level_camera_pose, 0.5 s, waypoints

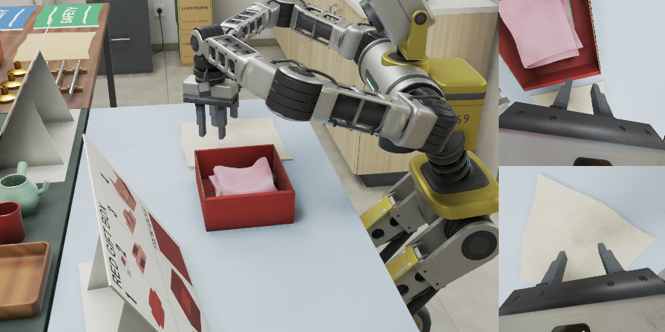R -67 688 1538, 1 100 2, 67 -2 74, 59. L -86 622 1312, 0 100 0, -95 1 30, 35. Base. Camera 739, 0 48 88, 100 1 0
R483672634501600502567498574059 L479656578500600500405501530035 B500500500

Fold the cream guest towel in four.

R473672640500600501585499553048 L473656588500600500400500503035
